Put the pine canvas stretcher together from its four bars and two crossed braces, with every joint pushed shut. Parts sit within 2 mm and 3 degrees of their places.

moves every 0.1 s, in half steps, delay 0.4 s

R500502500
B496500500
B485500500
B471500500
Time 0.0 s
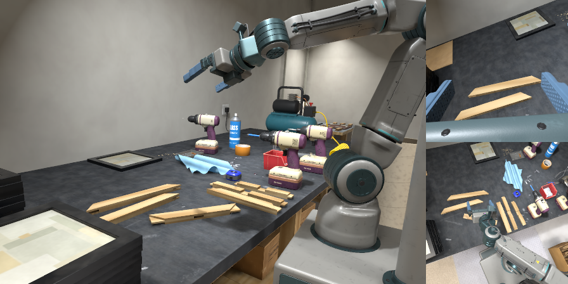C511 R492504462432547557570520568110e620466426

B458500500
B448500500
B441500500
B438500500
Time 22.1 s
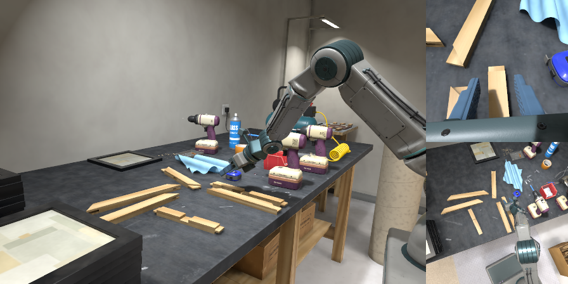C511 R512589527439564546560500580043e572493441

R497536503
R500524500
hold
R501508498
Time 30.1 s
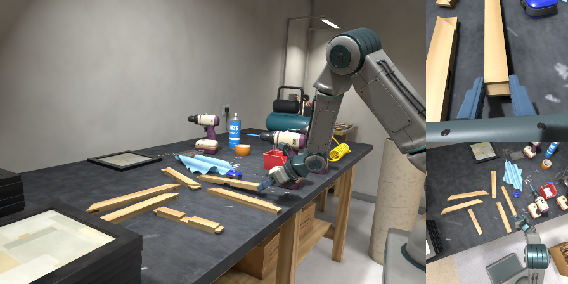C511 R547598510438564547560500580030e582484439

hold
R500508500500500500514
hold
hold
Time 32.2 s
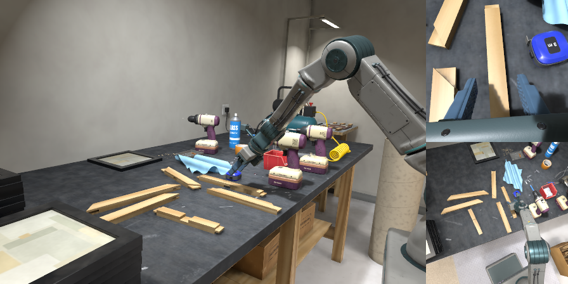C511 R520585530447575540560500580050e583487447

hold
hold
hold
R522524484
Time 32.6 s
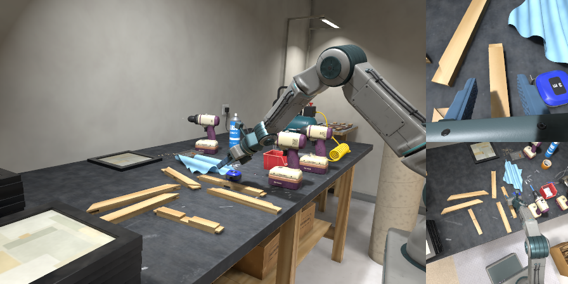C511 R512583536439564546560500580050e582490449

R542540470
R554550460
R556556461
R543558469
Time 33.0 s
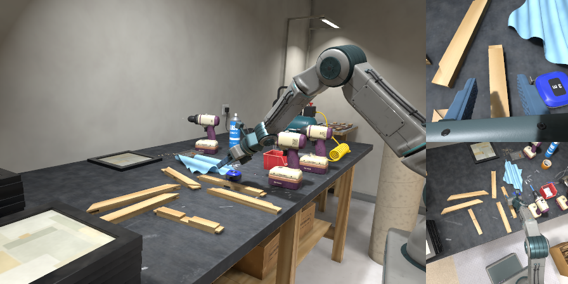C511 R513583536439564547561500580050e581489448

R527556481
R512552492
R503544497
R500528500
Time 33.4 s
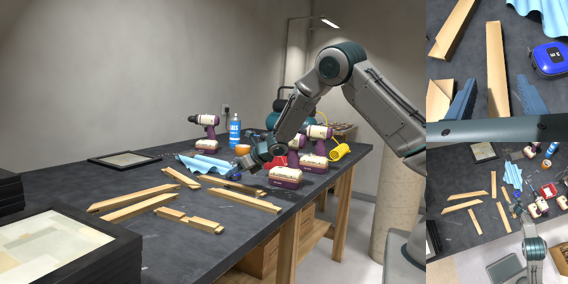C511 R524592528439564547561500579050e578489445

hold
hold
R500508500500500500460
R500508500500500500460
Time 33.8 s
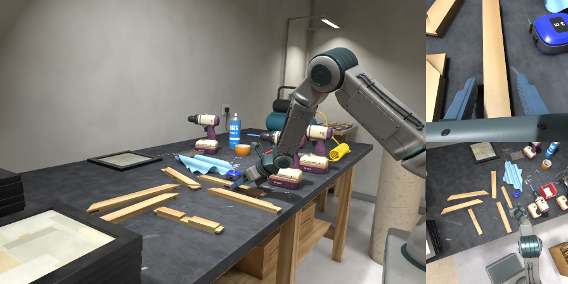C511 R527601526439564547561500579050e574494446

R500508500500500500464
hold
hold
hold
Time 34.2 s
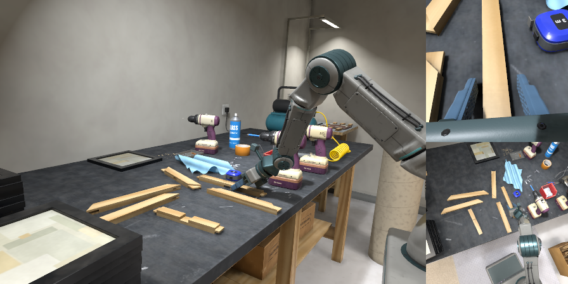C511 R527601526439564547561500579029e574494446

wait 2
R500486500
R500464497500498500500
R494450489500492500500
R489454479500486500500
R481472470500478500500
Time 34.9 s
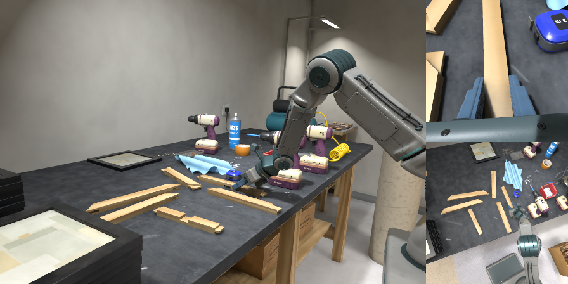C511 R526600526439564547561500579030e575493446

R481490467500476500500
R484502478500484500500
hold
hold
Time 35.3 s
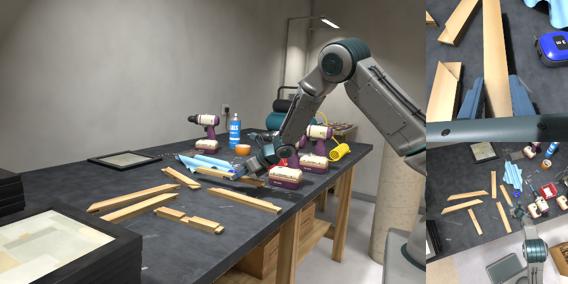C511 R524589522435564540552500585030e582486443

hold
hold
R487508478500484500500
R473508458500468500500
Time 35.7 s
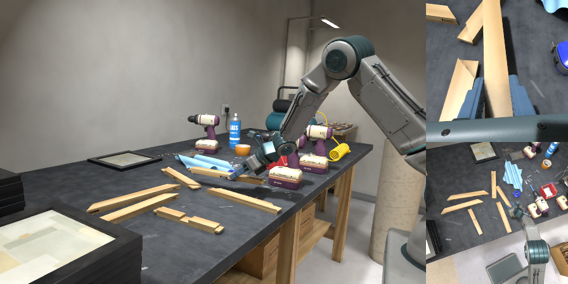C511 R522588519432564536546500589030e583485444

R468508448500462500500
R470508447500462500500
R468508445500460500500
R470508447500460500500
R471508448500462500500
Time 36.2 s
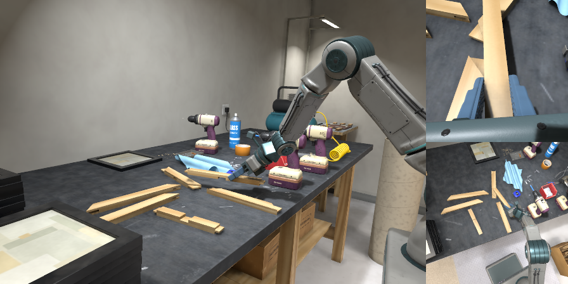C511 R519588514428564525533500595030e583485444

R471506448500462500500
R470506447500462500500
R471508445500462500500
R472508447500462500500
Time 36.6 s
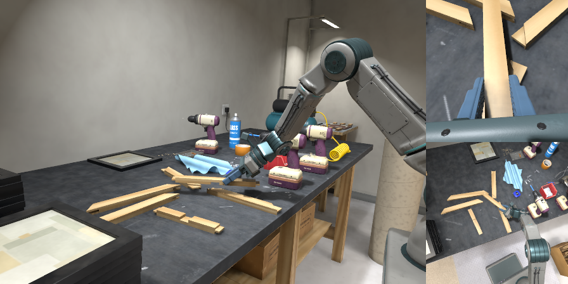C511 R512589502424564504504499600030e582487446

R474508448500462500500
R474508448500462500500
R471508448499462502500
R474508448498462499500
